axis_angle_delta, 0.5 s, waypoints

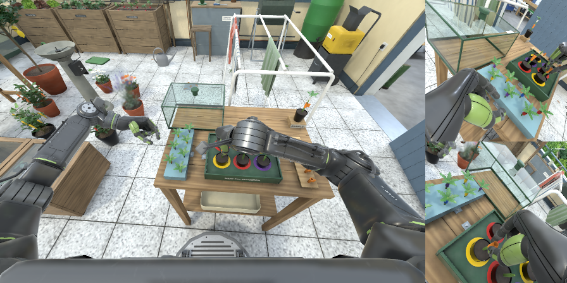R 412 -35 103, 3 0 -100, 96 28 3, 0, tips 15 36 124, 16 56 125, 7 44 65, -10 41 57, -22 41 52. L 474 228 89, -55 -65 -53, -81 57 14, 10, tips 15 -29 124, 16 -64 125, 6 -43 75, -10 -40 66, -21 -39 60. Base. Head 0 52. Camera 99 1 549, 62 0 -78, 0 -100 0

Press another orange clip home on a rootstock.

right position: 0.0 -0.1 -0.3; gripper: 0.1; thumb: 0.0 -0.2 0.0; index: 0.0 0.2 0.0; middle: 0.0 0.0 -0.1; ring: 0.0 0.0 -0.1; little: 0.0 0.0 -0.1
left position: 0.0 0.0 0.0; gripper: 1.0; thumb: 0.0 -0.1 0.0; index: 0.0 0.0 0.0; middle: 0.0 0.0 0.0; ring: 0.0 0.0 0.1; little: 0.0 0.0 0.0
base: 0.0 0.0 0.0
head: 0.1 -0.1
